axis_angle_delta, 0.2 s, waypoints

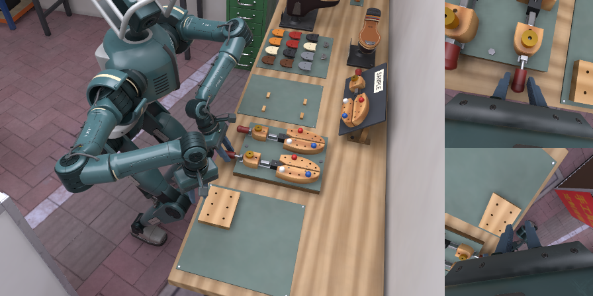R 392 -396 130, 0 0 -100, -67 -74 0, 26. L 395 -134 32, 49 2 -87, 5 -100 0, 36. Base. Camera 681 -991 1058, -23 63 -74, 94 33 -1

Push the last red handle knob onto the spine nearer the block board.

right rotation: -0.04 0.65 0.76 0.6
left position: -2.0 0.0 -0.4; rotation: -0.05 1.00 0.03 17.1
base: 0.0 0.0 0.0
